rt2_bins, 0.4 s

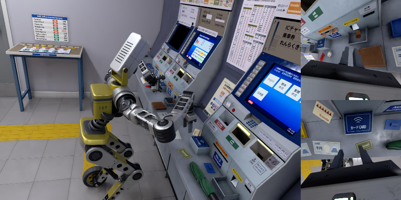R 374 -320 133, 20 0 -98, 0 -100 0, 47. L 432 195 139, 70 28 -66, -28 -74 -62, 14. Base. Camera -252 -1137 778, 37 82 -44, 93 -36 11

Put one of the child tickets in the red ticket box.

0 128 128 128 128 128 128 145 137 139 127 144 116 114 222 128 128 128
